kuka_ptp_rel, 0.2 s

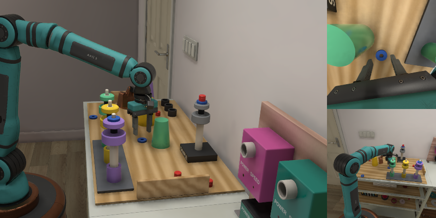R joints -8 3 105 0 71 -136, 673 88 875, 0 0 -100, -59 -81 0, 50. Base. Camera 1163 -1150 1436, -29 90 -33, 95 32 4

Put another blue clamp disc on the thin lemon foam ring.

PTP_REL {A1 -0.03, A2 0.32, A3 1.06, A4 0.00, A5 -1.37, A6 0.03}
